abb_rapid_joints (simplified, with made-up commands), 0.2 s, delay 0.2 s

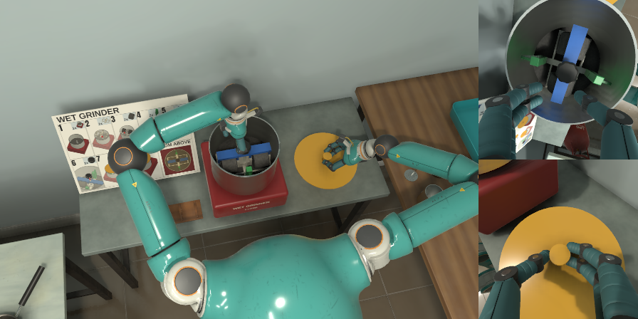R joints 109 109 -103 124 -66 27 -125, 468 -286 87, 36 51 -78, 82 -58 0, 20, tips 0 -19 144, 12 21 146, -12 16 145. L joints 135 51 -72 97 -72 99 -87, 480 37 285, 7 0 -100, -97 -24 -7, 48, tips 0 33 145, 12 -32 146, -12 -32 147. Torso joints 356. Base. Camera -155 161 1402, 45 -10 -89, -19 -98 1
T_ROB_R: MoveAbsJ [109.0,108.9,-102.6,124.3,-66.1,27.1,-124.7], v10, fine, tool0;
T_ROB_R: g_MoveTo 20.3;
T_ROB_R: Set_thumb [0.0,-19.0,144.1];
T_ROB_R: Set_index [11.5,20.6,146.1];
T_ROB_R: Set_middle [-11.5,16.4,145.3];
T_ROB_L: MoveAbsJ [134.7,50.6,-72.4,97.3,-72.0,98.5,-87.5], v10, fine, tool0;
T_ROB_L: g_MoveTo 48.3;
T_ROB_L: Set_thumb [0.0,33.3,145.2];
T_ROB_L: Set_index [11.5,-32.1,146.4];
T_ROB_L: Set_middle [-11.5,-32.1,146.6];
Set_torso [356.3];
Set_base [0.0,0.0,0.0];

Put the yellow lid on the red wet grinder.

T_ROB_R: MoveAbsJ [116.6,110.8,-91.5,123.9,-58.0,45.1,-125.3], v300, fine, tool0;
T_ROB_R: g_MoveTo 5.2;
T_ROB_R: Set_thumb [0.0,11.1,128.1];
T_ROB_R: Set_index [11.5,-6.5,134.2];
T_ROB_R: Set_middle [-11.5,-5.7,135.3];
T_ROB_L: MoveAbsJ [132.5,70.2,-67.2,114.9,-80.4,95.0,-96.1], v400, fine, tool0;
T_ROB_L: Set_thumb [0.0,33.2,145.2];
T_ROB_L: Set_index [11.5,-32.2,146.3];
T_ROB_L: Set_middle [-11.5,-32.1,146.5];
Set_base [-0.1,0.1,0.0];
